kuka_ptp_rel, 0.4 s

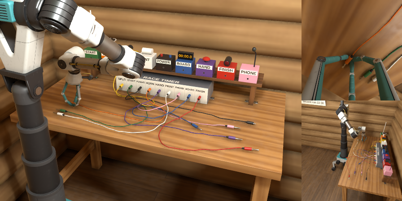R joints 47 22 -95 110 41 -74 -97, 379 103 9, 5 22 -98, -98 -16 -8, 10, tips 0 -20 198, 5 6 195, -6 4 197. Torso joints 525. Base. Camera -824 -962 856, 79 40 -47, 45 -90 -1

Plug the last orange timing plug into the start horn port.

PTP_REL {A1 1.76, A2 0.56, A3 1.22, A4 3.57, A5 1.86, A6 -2.91, A7 1.16}
GRIP(42.5)
SET_thumb({thumb_x 0.0, thumb_y -13.7, thumb_z 2.4})
SET_index({index_x 16.4, index_y 7.0, index_z 3.2})
SET_middle({middle_x -19.4, middle_y 10.0, middle_z 1.2})
